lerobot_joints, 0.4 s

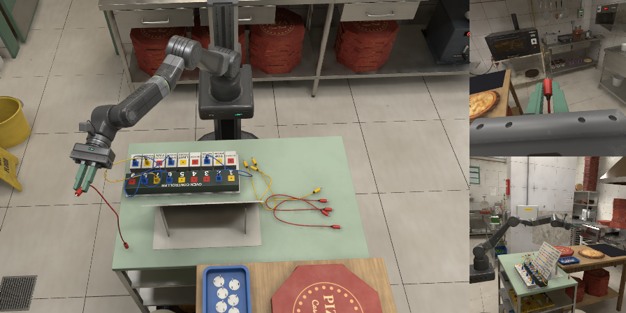R joints 26 53 22 25 28 156, 863 -401 536, 96 -23 -18, -24 -97 -2, 13. Torso joints 537. Base. Camera 1490 17 1536, -58 1 -81, 3 100 -1
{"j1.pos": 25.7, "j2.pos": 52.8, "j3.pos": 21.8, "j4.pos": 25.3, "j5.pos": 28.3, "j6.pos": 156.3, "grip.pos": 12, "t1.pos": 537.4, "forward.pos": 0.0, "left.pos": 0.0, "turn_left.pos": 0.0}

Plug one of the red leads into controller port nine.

{"j1.pos": 26.1, "j2.pos": 52.1, "j3.pos": 24.8, "j4.pos": 24.9, "j5.pos": 28.7, "j6.pos": 156.7, "grip.pos": 0, "t1.pos": 537.4, "forward.pos": 0.0, "left.pos": -0.1, "turn_left.pos": 0.0}
